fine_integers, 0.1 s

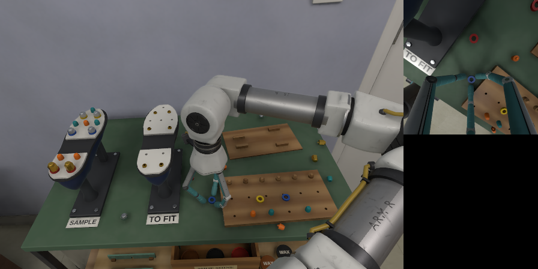R 465 -173 12, 0 0 -100, 17 -99 0, 26, tips 0 -20 200, 17 10 199, -17 10 199. Base. Camera 87 -177 590, 74 3 -67, -2 -100 -6
46546,-17294,1171,31290,2633,-80,2650,0,-1983,19956,1667,995,19934,-1699,997,19948,0,0,0

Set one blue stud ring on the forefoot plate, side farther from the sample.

46629,-17384,1141,31302,2644,-74,2693,0,-1998,19962,1695,1016,19949,-1735,1004,19960,0,6,2
